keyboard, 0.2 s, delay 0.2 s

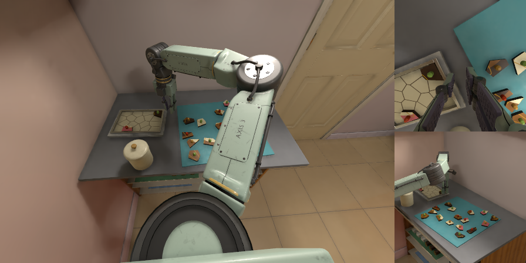R -136 463 533, 0 100 1, 94 0 -35, 22. Base. Camera 541, 0 77 64, 100 0 0

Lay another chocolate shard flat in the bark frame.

> d26 f7 s7
